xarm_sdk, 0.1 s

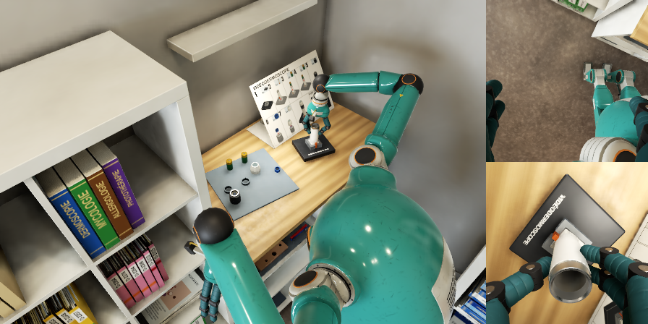R 354 -514 107, 3 1 -100, 100 4 3, 25, tips 0 -21 144, 12 21 146, -12 21 146. L 265 339 345, 1 -1 -100, 0 -100 1, 126, tips 0 75 145, 12 -74 147, -12 -74 147. Base. Camera 11 621 1120, 38 -59 -71, -88 -48 -6
right.set_servo_cartesian([354.4, -514.5, 106.6, 178.3, -0.6, 92.0])
right.set_gripper_position(172)
right.move_thumb(0.0, -21.5, 144.4)
right.move_index(11.5, 21.0, 146.0)
right.move_middle(-11.5, 21.2, 145.9)
left.set_servo_cartesian([265.3, 338.8, 345.1, 179.7, -0.3, 0.0])
left.set_gripper_position(850)
left.move_thumb(0.0, 75.1, 145.4)
left.move_index(11.5, -74.1, 146.5)
left.move_middle(-11.5, -74.1, 146.5)
base.move(0.0, 0.0, 0.0)

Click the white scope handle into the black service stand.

right.set_servo_cartesian([354.0, -513.6, 109.7, 178.3, -0.6, 92.0])
right.set_gripper_position(70)
right.move_thumb(0.0, -9.5, 140.5)
right.move_index(11.5, 12.0, 143.0)
right.move_middle(-11.5, 12.2, 142.9)
left.set_servo_cartesian([265.2, 339.0, 345.1, 179.6, -0.3, 0.0])
base.move(-0.2, -0.1, 0.0)
